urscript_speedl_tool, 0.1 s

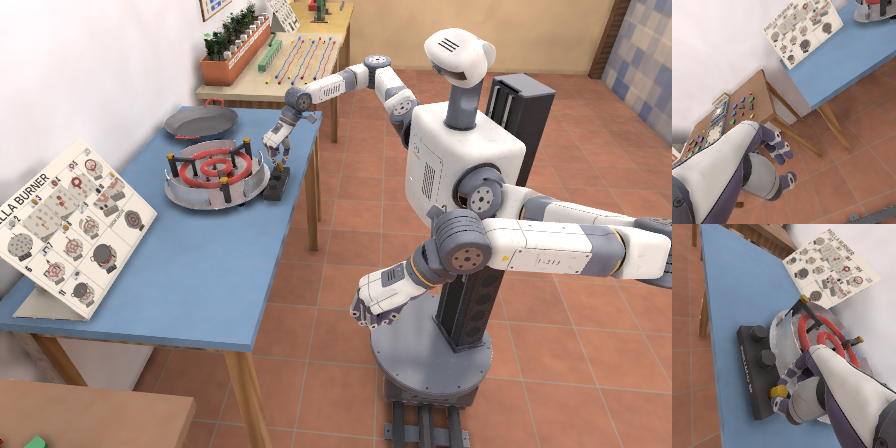R -199 756 1274, 0 100 0, -78 0 -63, 6, tips 15 31 124, 16 59 125, 7 45 62, -10 43 56, -22 42 51. L 72 596 479, -1 100 1, 100 1 -4, 16, tips 15 -31 124, 24 -62 125, 6 -62 125, -10 -40 66, -21 -39 59. Base. Camera 819, 0 63 78, 100 1 0

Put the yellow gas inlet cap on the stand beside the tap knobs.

speedl(in_tool([0.000, -0.001, 0.018, 0.00, 0.00, 0.00]), a=5) # right
rq_move(255) # right
set_thumb([0.000, 0.000, 0.000]) # right
set_index([0.000, 0.000, 0.000]) # right
set_middle([0.000, 0.000, 0.000]) # right
set_ring([0.000, 0.000, 0.000]) # right
set_little([0.000, 0.000, 0.000]) # right
speedl(in_tool([0.000, 0.000, 0.000, 0.00, 0.00, 0.00]), a=5) # left
rq_move(213) # left
set_thumb([0.000, 0.000, 0.000]) # left
set_index([0.000, 0.000, 0.000]) # left
set_middle([0.000, 0.000, 0.000]) # left
set_ring([0.000, 0.000, 0.000]) # left
set_little([0.000, 0.000, 0.000]) # left
set_base([0.000, 0.000, 0.00])
